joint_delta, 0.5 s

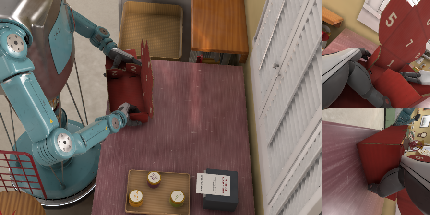R joints 46 43 -95 94 7 -4 -15, 409 -86 790, 66 20 -72, -26 97 3, 3, tips 17 35 124, 19 53 122, 5 53 125. L joints -18 15 -12 89 122 -30 -41, 334 95 814, 18 -95 -26, -98 -19 0, 96, tips 16 35 107, 21 -126 111, 4 -128 109. Torso joints 380. Base. Camera 513 -1057 2224, -1 59 -81, 99 11 6

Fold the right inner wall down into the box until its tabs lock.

R390485610445431567449497t502533483i501487493m499490494 L501495501498500501495500t498499501i500500500m500500501 B500500500
